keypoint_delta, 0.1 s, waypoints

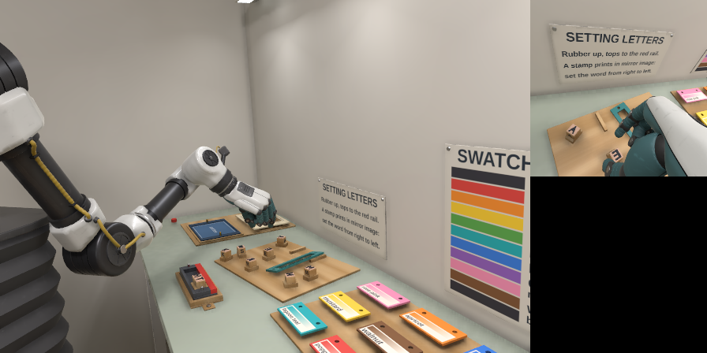R -33 308 1010, 11 91 40, 97 0 -25, 19, tips 15 23 124, 15 71 126, 7 43 74, -10 40 66, -21 39 59. Base. Camera 409, -1 18 98, 100 7 0

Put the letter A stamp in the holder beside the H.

R527501545513500504518499489t500500500i500500500m499500500r500500500l500500500 B500500500
